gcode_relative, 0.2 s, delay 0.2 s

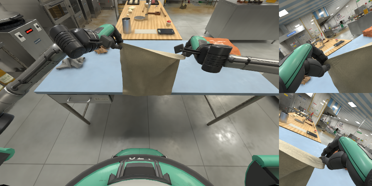R 553 -227 1069, 58 1 -82, 79 -24 56, 0, tips 16 46 122, 21 57 125, 4 55 125, -13 51 122, -28 53 109. L 550 90 1109, 49 -34 -80, -79 20 -58, 0, tips 17 -43 123, 21 -55 125, 4 -50 126, -13 -47 122, -28 -50 109. Base. Head 0 48. Camera 117 0 1323, 60 0 -80, 0 -100 0

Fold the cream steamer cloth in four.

T1 G91 G1 X21.8 Y0.3 Z-15.2
T2 G91 G1 X21.9 Y-0.2 Z-14.7
